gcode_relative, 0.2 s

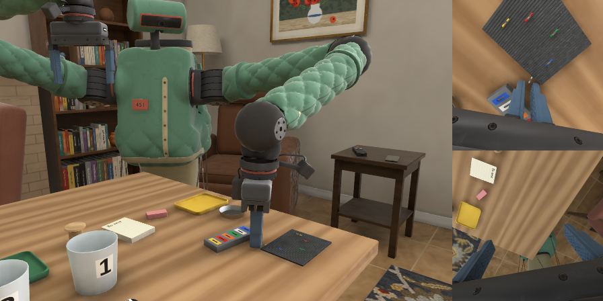R 640 -36 304, 0 0 -100, 0 -100 0, 110. L 849 349 12, 0 -2 -100, 99 -14 0, 10. Camera 1423 307 297, -98 -2 -20, -2 100 0

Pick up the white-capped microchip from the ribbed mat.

T1 G91 G1 X0.0 Y-0.1 Z0.0
T2 G91 G1 X0.0 Y-0.1 Z0.0 A-0.1 B0.0 C-0.5 S10.9
